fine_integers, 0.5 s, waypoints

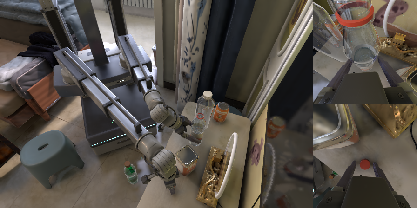R 786 119 16, 1 10 -99, 99 -14 0, 52. L 635 312 78, 18 65 -73, 96 -27 0, 80. Camera 1020 3 809, -64 21 -74, 36 93 -4
78572,11859,1557,-23206,-20056,-1180,5200,63549,31183,7766,-20470,-15602,-8017,8000

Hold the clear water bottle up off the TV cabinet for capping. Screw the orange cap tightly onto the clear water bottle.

78700,12005,1344,-23798,-20479,39,4600,63801,32229,7783,-20431,-15552,-8051,7058
